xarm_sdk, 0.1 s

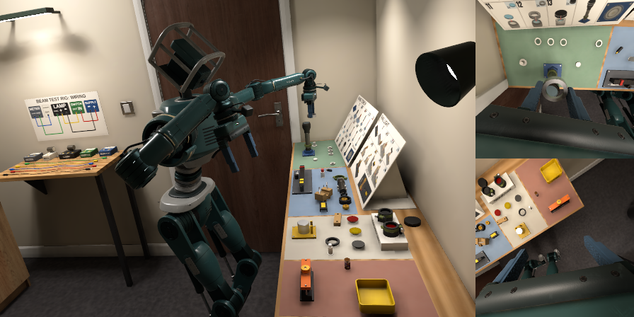R 355 -308 363, 28 -4 -96, -14 -99 0, 110. L 355 702 228, -1 0 -100, -1 -100 0, 46. Base. Camera 736 -1218 723, -38 86 -34, 92 35 -14
right.set_servo_cartesian([354.8, -307.8, 362.6, 179.8, -16.4, -7.9])
right.set_gripper_position(850)
left.set_servo_cartesian([355.0, 701.9, 228.3, -179.9, 0.5, -0.4])
left.set_gripper_position(357)
base.move(0.0, 0.0, 0.0)

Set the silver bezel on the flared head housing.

right.set_servo_cartesian([354.8, -308.2, 362.4, 179.8, -16.4, -7.9])
left.set_servo_cartesian([353.8, 701.8, 226.1, -179.9, 0.4, -0.4])
left.set_gripper_position(313)
base.move(0.0, 0.1, 0.0)
